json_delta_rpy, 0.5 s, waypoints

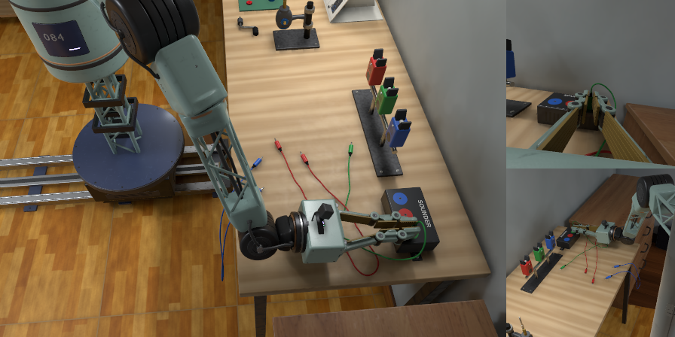R 773 867 77, -2 100 -10, 100 2 0, 11. Camera 1164 513 920, -56 2 -82, 6 100 -2

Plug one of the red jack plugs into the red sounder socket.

{"arm": {"position": {"x": 0.6, "y": -1.1, "z": 2.3}, "rotation": {"roll": 0.3, "pitch": -0.1, "yaw": 0.0}, "grip": 0.16}}
